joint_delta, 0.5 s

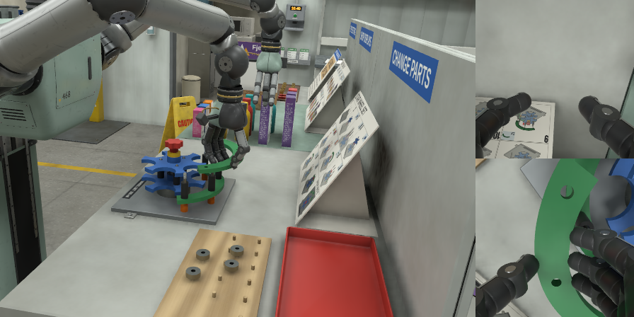R joints 120 14 -113 94 -71 28 19, 536 -42 136, 0 3 -100, -86 50 2, 24, tips 0 -23 144, 23 21 146, 0 19 146, -23 21 147. L joints 137 33 -139 83 -75 40 39, 588 327 215, 0 -1 -100, 0 100 -1, 41, tips 0 30 145, 23 -102 129, 0 -28 146, -23 -100 131. Torso joints 672. Base. Camera 704 -1021 495, -13 93 -34, 98 16 6

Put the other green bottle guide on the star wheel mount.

R517548524609503490572485t500515495i500492498m500493498r500490497 L499500500499501499500501t500500500i500501500m500500500r500497497 B500500500
